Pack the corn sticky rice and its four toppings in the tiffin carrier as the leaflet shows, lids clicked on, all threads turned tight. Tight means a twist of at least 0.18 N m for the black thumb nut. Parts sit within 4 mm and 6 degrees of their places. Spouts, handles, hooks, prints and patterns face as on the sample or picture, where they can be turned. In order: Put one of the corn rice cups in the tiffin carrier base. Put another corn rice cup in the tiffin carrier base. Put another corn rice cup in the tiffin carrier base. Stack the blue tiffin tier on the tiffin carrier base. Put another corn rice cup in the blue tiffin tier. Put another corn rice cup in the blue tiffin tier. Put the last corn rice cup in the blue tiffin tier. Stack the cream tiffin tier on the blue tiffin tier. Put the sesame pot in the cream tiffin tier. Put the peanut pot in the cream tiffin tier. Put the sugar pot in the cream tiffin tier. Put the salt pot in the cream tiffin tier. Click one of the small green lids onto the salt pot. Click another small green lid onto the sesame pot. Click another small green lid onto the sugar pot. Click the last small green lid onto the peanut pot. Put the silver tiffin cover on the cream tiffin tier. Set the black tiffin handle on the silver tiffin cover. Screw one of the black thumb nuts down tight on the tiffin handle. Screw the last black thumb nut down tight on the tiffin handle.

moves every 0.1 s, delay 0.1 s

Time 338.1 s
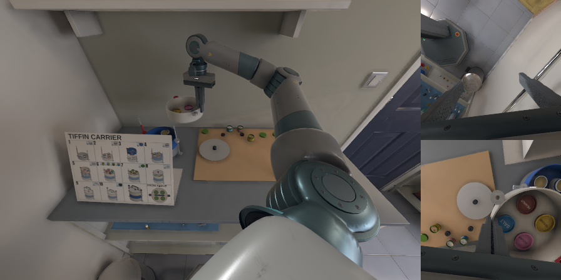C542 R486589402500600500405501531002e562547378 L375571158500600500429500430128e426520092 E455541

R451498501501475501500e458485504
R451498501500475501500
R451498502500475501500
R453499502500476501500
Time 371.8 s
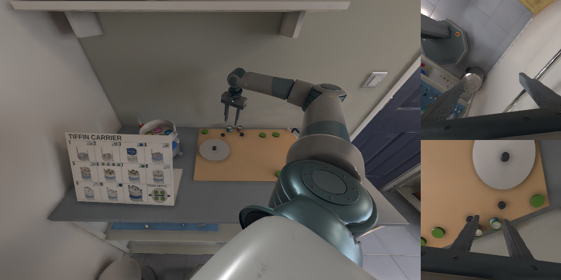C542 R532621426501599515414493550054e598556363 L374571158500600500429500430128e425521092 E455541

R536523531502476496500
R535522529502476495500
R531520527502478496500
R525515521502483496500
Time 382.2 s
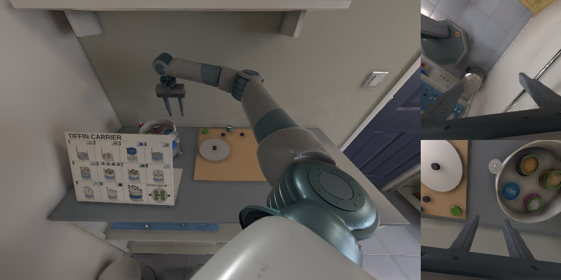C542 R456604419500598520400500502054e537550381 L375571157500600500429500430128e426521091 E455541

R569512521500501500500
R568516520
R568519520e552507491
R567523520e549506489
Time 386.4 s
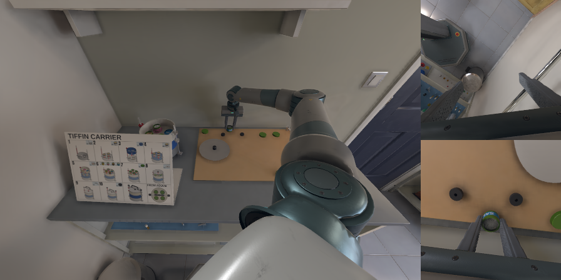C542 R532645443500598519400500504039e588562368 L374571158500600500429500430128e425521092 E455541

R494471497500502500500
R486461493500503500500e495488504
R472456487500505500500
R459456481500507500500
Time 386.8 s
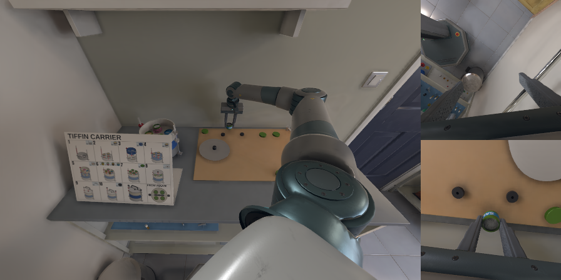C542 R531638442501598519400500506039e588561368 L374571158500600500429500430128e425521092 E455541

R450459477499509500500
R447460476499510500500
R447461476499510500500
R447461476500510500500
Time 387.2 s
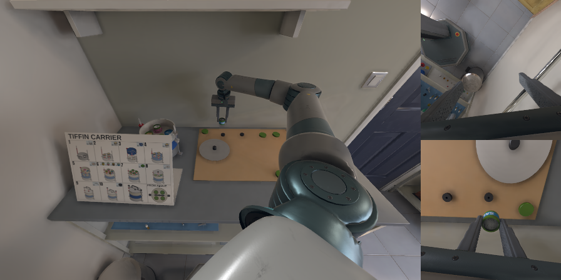C542 R516624436502598518401500515039e582557372 L374571158500600500429500430128e425521092 E455541

R447461475500510500500
R447461475500510500500
R445463474500510500500e455485512
R444466474500511500500e451484511
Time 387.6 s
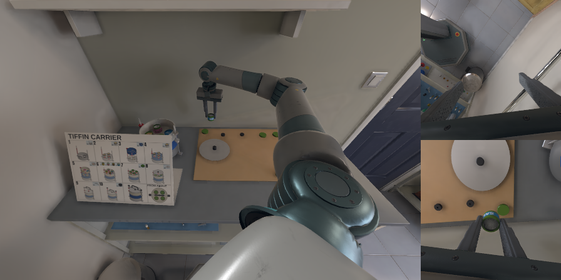C542 R498612428505598518404500526039e570554376 L375571158500600500429500430128e425521092 E455541

R443471474500511500500e447484510
R441474474500511500500
R440479472500511500500
R439485472500512500500
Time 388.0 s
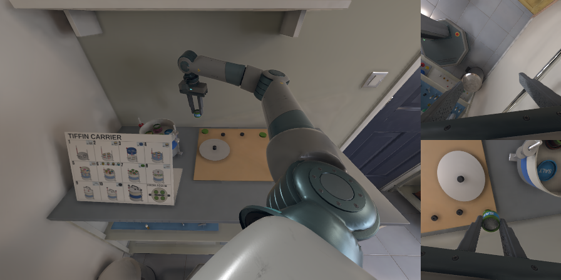C542 R479601420507598517408500538039e553549380 L375571158500600500429500430128e425521092 E455541

R438491471500512500500
R438497472500512500500e440490497
R442503473500511500500e442489495
R448506476501509500500e449490493
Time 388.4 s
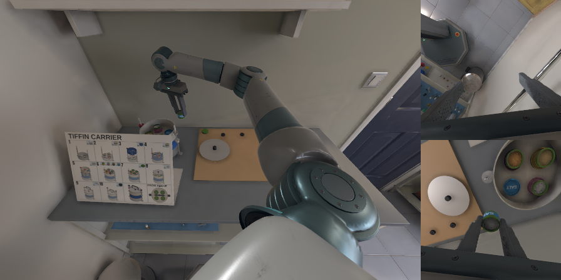C542 R459598411510598516414500551039e533546380 L375571157500600500429500430128e426521092 E455541

R461507482501507501500
R473506488501505501500
R487504493
R495502497
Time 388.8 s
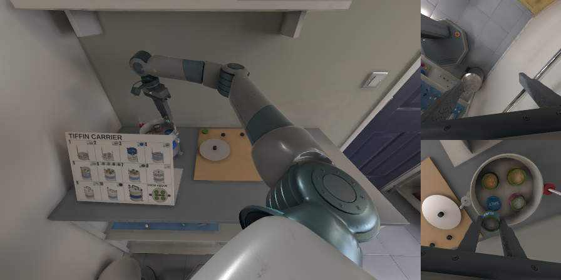C542 R444600404511598516419500559039e520544378 L375571157500600500429500430128e426521092 E455541

R500500499
hold
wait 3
R503499500
hold
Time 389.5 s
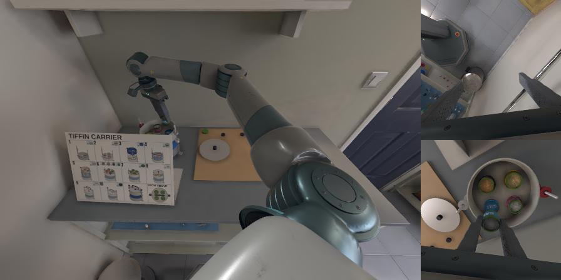C542 R442601403511598516420500559039e518544378 L375571157500600500429500430128e426521092 E455541

hold
hold
R501499500
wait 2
R501505500
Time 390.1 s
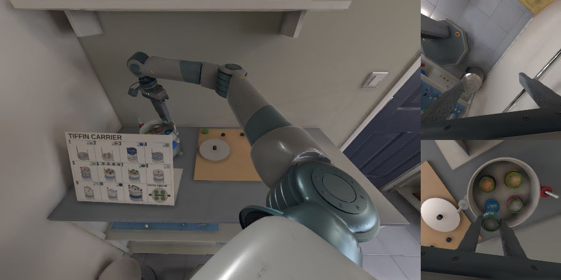C542 R442601404511598516420500559039e518544378 L375571157500600500429500430128e426521092 E455541

R502513500
R502527500
R502537501
R501539500
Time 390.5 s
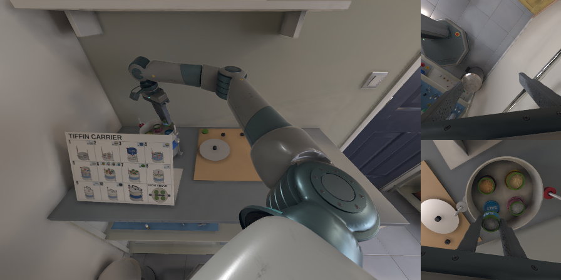C542 R442606404511598516420500559039e518546379 L375571157500600500429500430128e426521092 E455541

R501533500
R501524499
R501517499
R501510499
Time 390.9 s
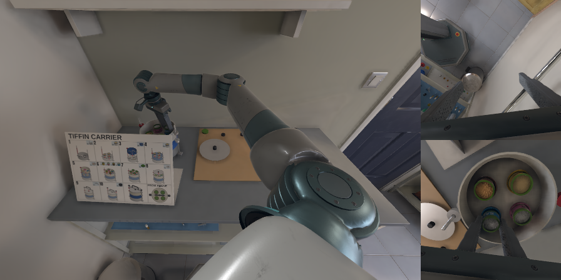C542 R442617404511598516420500559039e519552379 L375571157500600500429500430128e426521091 E455541

R502504500500500500510
hold
hold
hold
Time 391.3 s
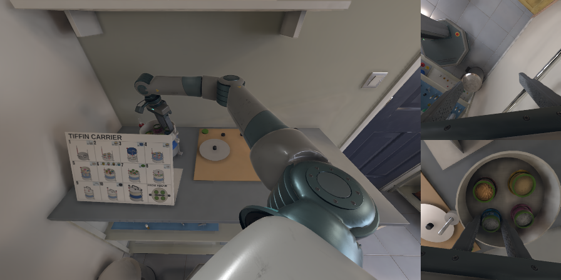C542 R442619404512598516420500559049e519554379 L375571157500600500429500430128e426521092 E455541

hold
R501499499
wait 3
R501494500
R501486500
R501472500
R503462501
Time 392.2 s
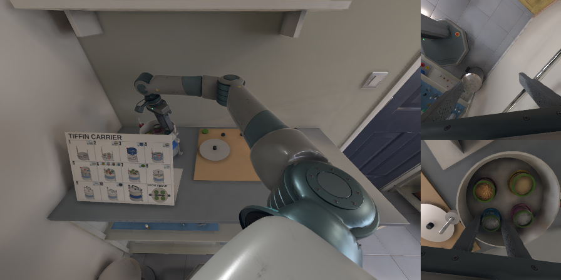C542 R442618404511598516420500559049e519553379 L375571157500600500429500430128e426521092 E455541

R512461507499496500500
R523467515498492500500
R537480525496487501500
R547491533495484501500
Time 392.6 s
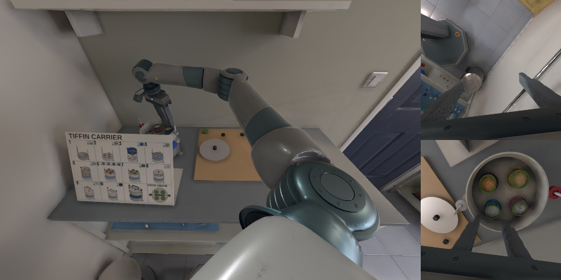C542 R445606406511598515417500556049e521547379 L375571157500600500429500430128e426521092 E455541

R552505537495482501500
R552515537496481501511
R549525535496482501500
R547532533497482501500
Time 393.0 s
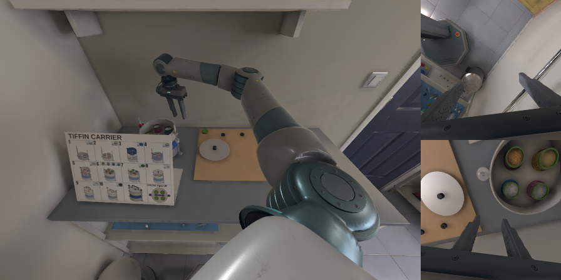C542 R460606417507599512408502539051e535548380 L375571157500600500429500430128e426521092 E455541

R544538531497483501500
R543542529498484501500
R541545528498485501500
R539546526498486501500
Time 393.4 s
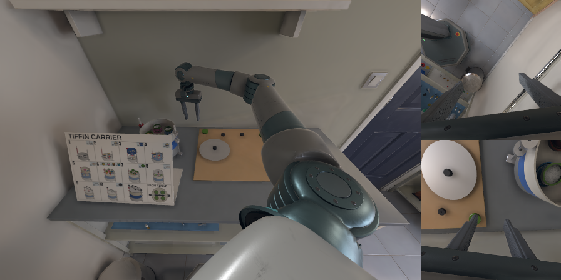C542 R475618427504600509402502520060e547554380 L375571157500600500429500430128e426521092 E455541

R535545524498487502500
R531540521499489501500
R524531516499492501500
R517521511500494501500
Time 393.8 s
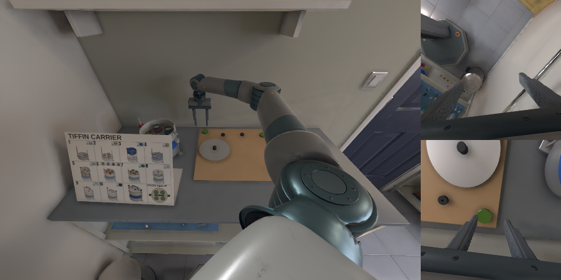C542 R487633436501600506400501505060e553561380 L375571157500600500429500430128e426521091 E455541

hold
R504504502
hold
hold
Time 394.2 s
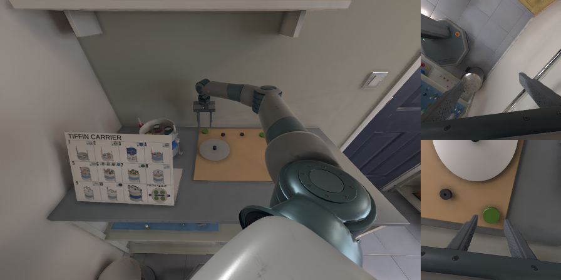C542 R491638439500600506400500500060e555563379 L375571157500600500429500430128e425521091 E455541

hold
hold
hold
R499499498
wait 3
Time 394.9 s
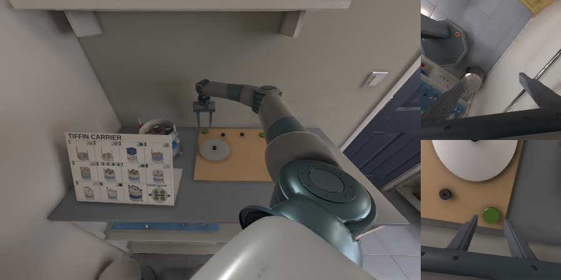C542 R490639439500600506400500500060e555563379 L375571157500600500429500430128e425521092 E455541

hold
R501504499
R501510499e495501502
R501519500
R501523500500500500500
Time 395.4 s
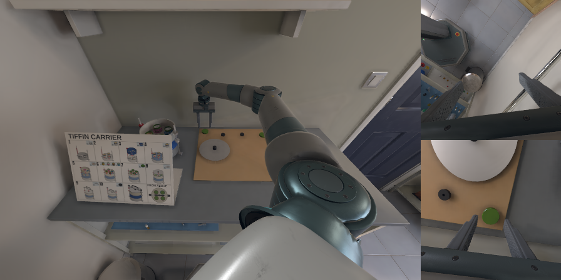C542 R490640439500600506400500500060e555564379 L375571158500600500429500430128e425521092 E455541

R501523500
R501518499
R501510499
hold
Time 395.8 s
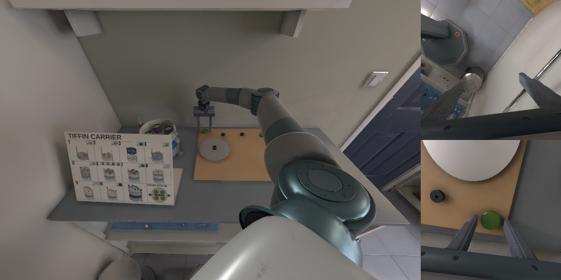C542 R490647439500600506400500500060e554566379 L375571157500600500429500430128e426521092 E455541

R501500500
hold
R501499500500500500480
hold
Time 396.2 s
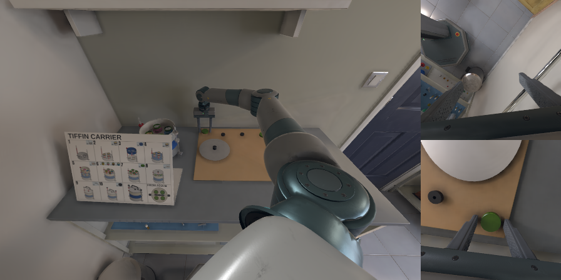C542 R491648439500600506400500500060e554566379 L375571157500600500429500430128e426521092 E455541

hold
hold
R500499499500500500494
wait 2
R501493499500500500490
R500486499
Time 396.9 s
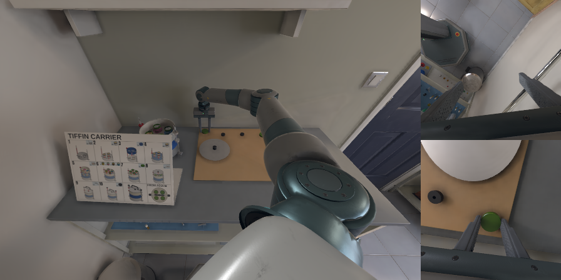C542 R490648439500600506400500500045e553566379 L375571157500600500429500430128e425521092 E455541

R498472497500502500500
R494461494500504500500
R485452488500509500500
R476448481500513500500
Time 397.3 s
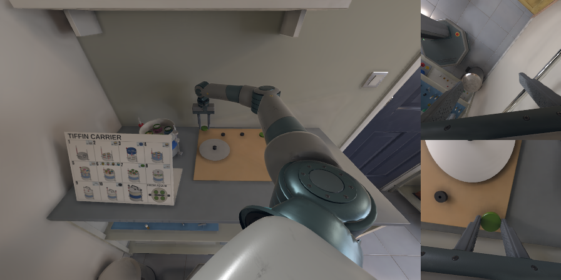C542 R489639438500600506400500502045e554563379 L375571157500600500429500430128e425521091 E455541

R469446477499516500500
R467447474499518500500
R465449473499519500500
R463452471500520500500
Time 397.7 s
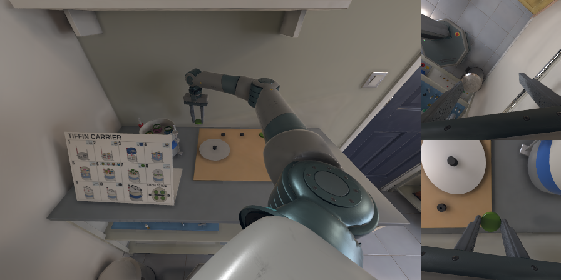C542 R479622431501600506402500521045e551557380 L375571158500600500429500430128e426521092 E455541

R460457470500521500500
R458463468500522500500
R457471467499523500500
R457477467500523500500e463487499
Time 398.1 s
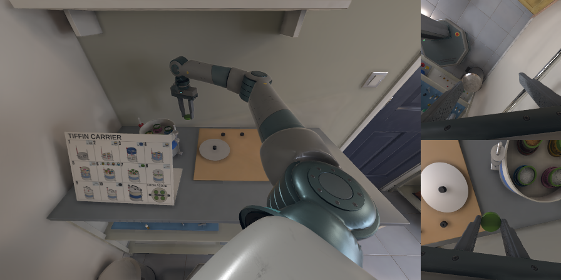C542 R466608421503600505410500544045e542551381 L375571157500600500429500430128e426521092 E455541

R458483467500523500500e462487498
R458487468500523500500
R461491470500522500500
R465494473500520501500
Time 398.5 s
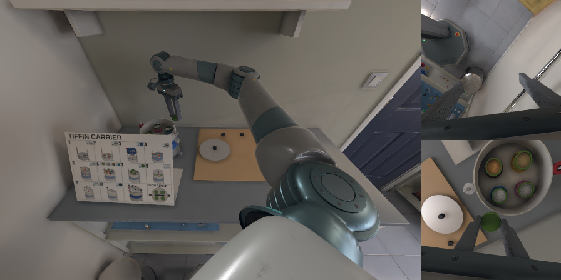C542 R451603410504600504425500566045e530547380 L375571157500600500429500430128e426521092 E455541

R473496479500515501500
R482498485500510501500
R491499492
hold
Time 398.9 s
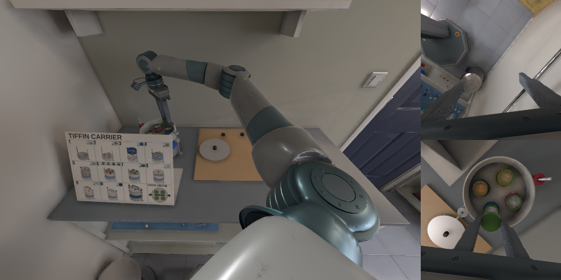C542 R442602404505600504437500578045e521546379 L375571157500600500429500430128e426521092 E455541

R500499499500501500500
hold
hold
hold
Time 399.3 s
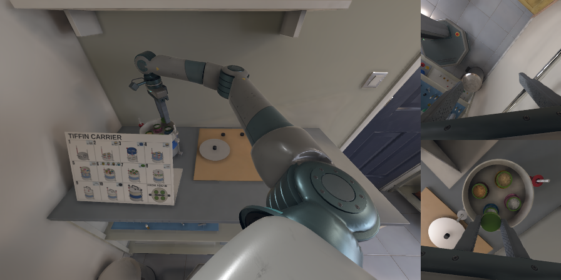C542 R442602403505600504438500578045e520546379 L375571157500600500429500430128e426521092 E455541

hold
R502500500
R503500500
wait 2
R502499500
hold
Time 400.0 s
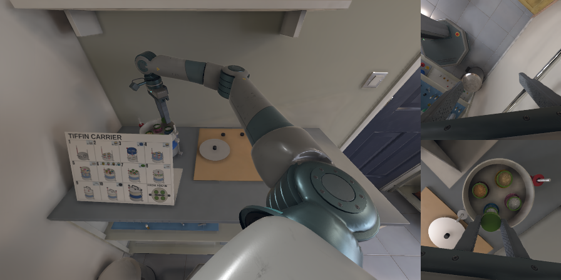C542 R442602403505600504438500578045e520546379 L375571157500600500429500430128e426521092 E455541

hold
R501504500
R501511500
R502522500
R502529500
R502530500
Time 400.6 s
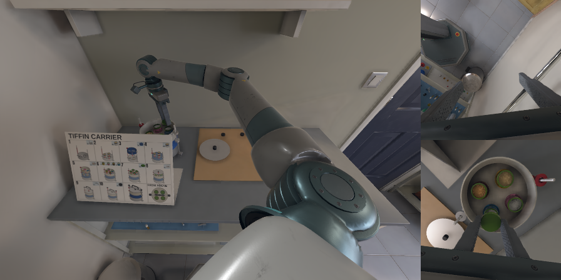C542 R442605403505600504438500578045e521547379 L375571157500600500429500430128e426521092 E455541

R501526500
R501522500
R501520499
R501519499
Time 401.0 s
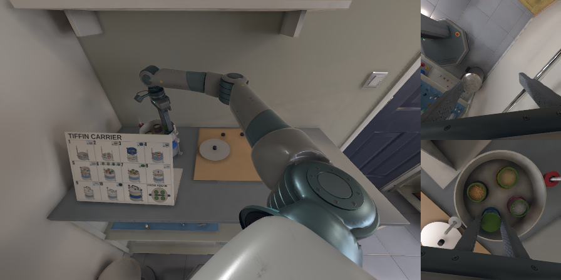C542 R442615404505600504438500578045e521552379 L375571157500600500429500430128e426521092 E455541

R501518499
hold
hold
R502515501
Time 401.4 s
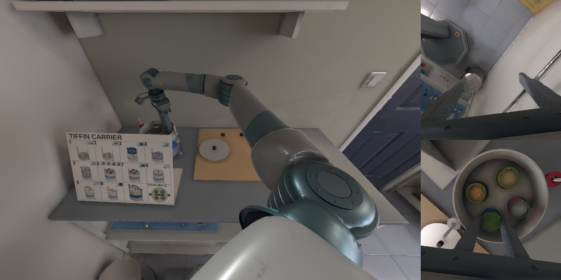C542 R441617404505600504438500578045e520554381 L374571158500600500429500430128e425521093 E455541

R502511501
R502503501
R502496501
R502492501
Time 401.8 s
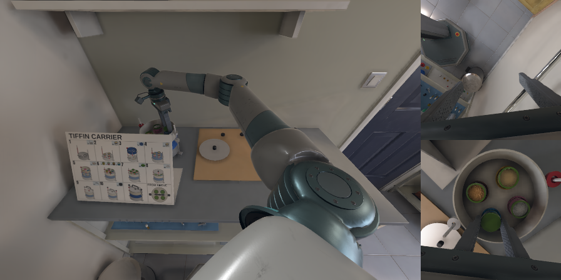C542 R442616404505600504438500578045e520553380 L374571158500600500429500430128e425521093 E455541

R502489500
R502489499
R502492498
hold
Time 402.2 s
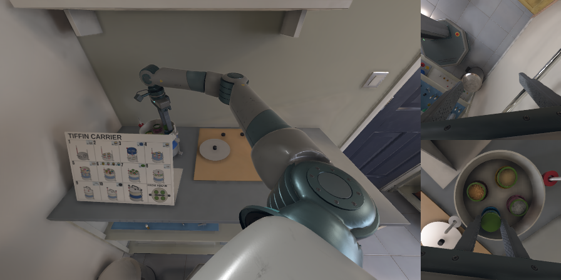C542 R442614403505600504438500578045e521552379 L375571157500600500429500430128e426521092 E455541

hold
hold
R501502500
R501505500
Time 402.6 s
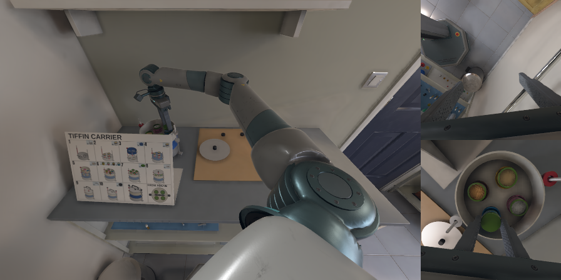C542 R442613403505600504438500578045e521552379 L375571157500600500429500430128e426521092 E455541

R501508499
R501508499
hold
R501502500500500500510
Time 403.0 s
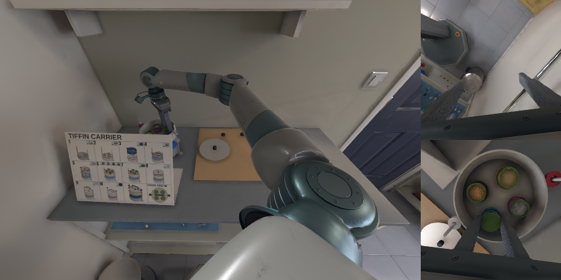C542 R442616403505600504438500578045e521553379 L375571157500600500429500430128e426521092 E455541

hold
hold
hold
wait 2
R501493500
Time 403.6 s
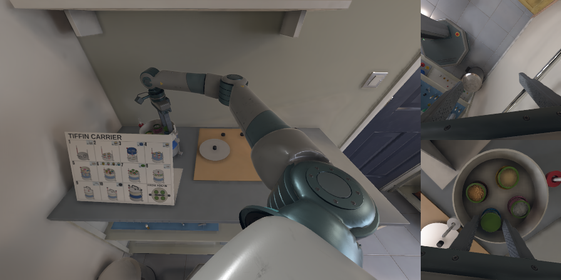C542 R442616403505600504438500578055e521553379 L375571157500600500429500430128e426521092 E455541

R501484500
R502469500
R505456499
R518449498
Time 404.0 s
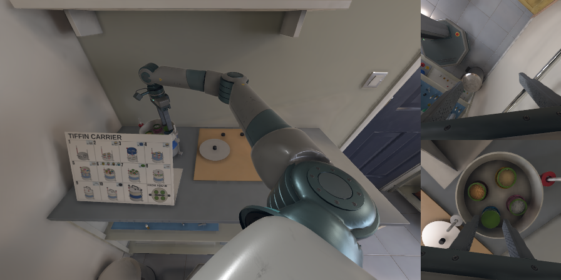C542 R442611403505600504438500578055e521551379 L375571157500600500429500430128e426521092 E455541

R533450497
R551464496500501501500
R563479495
R570492494
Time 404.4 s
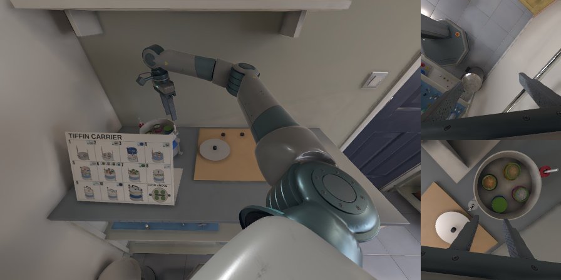C542 R453596403504600504438499579055e529544380 L375571157500600500429500430128e426521092 E455541

R572500493499501500505e568503498
R572504490498501500500e570505494
R571508487
R570511484
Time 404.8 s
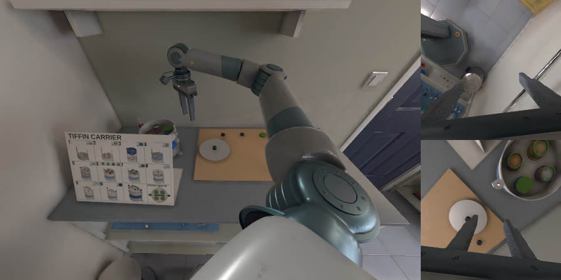C542 R476596400503600504439499579060e552545379 L375571157500600500429500430128e426521092 E455541

R569514481499501500500
R567517478
R566519476499501500500
R564520474
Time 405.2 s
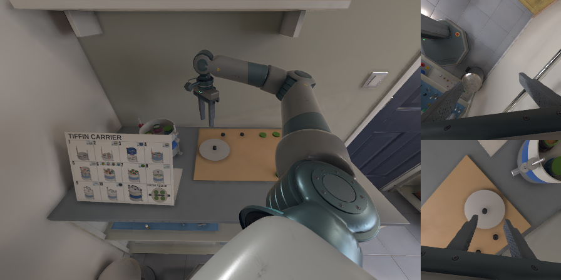C542 R498601394503600503440499580060e575549374 L375571158500600500429500430128e425521092 E455541

R563522473498501501500
R562524472
R561525471
R560525470
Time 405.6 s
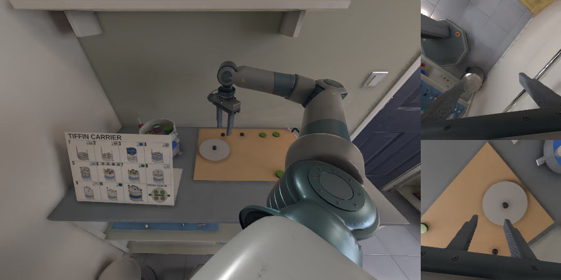C542 R519608385502600502440499580060e596553364 L374571158500600500429500430128e425521092 E455541

R560525470499501500500
R560525470e554504449
R560526470e552505444 Le500502499
R560526469
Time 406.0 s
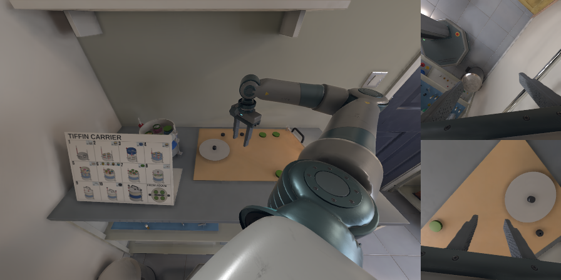C542 R539617376502600502441500581060e615554349 L374571158500600500429500430128e425521092 E455541

R560525469499501501500
R560526469e542500435
R560525470e538500432 Le502497500
R559526470e533499432
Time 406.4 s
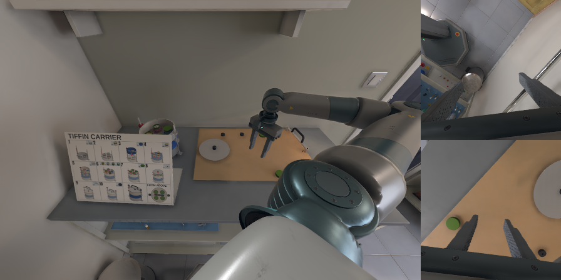C542 R556625367501600501442500581060e631555328 L374571158500600500429500430128e424521092 E455541

R559525471499501500500e529499431
R556525472e524499435
R551522475e518499441
R539517480
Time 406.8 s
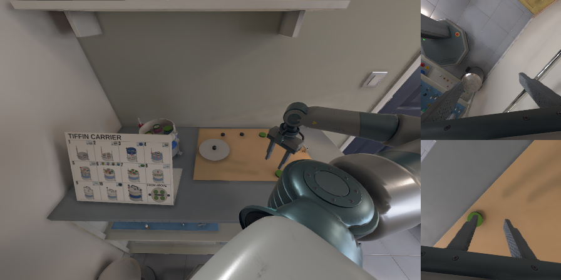C542 R577634357500600500442500582060e641555306 L374571158500600500429500430128e425521092 E455541

R528511486500500500500
R515506493
hold
hold
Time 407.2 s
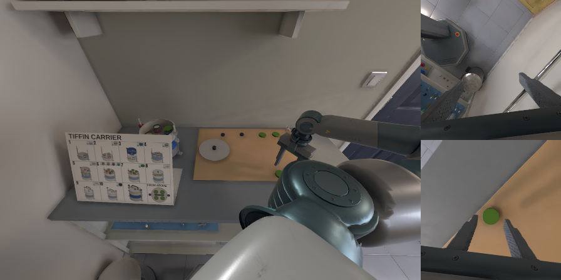C542 R586638352500600500442500582060e644555293 L374571158500600500429500430128e425521092 E455541

R500500500
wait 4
R498500501
hold
hold
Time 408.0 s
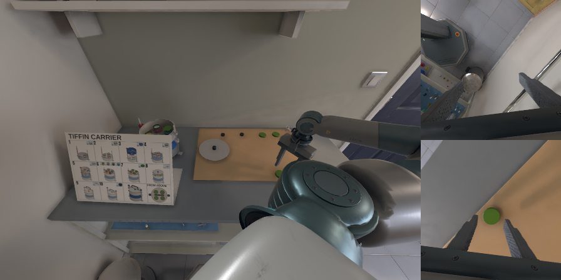C542 R587639352500600500442500582060e644555292 L374571158500600500429500430128e425521092 E455541

hold
hold
R500505500
R499511500
R499520500e499506504 Le500500500
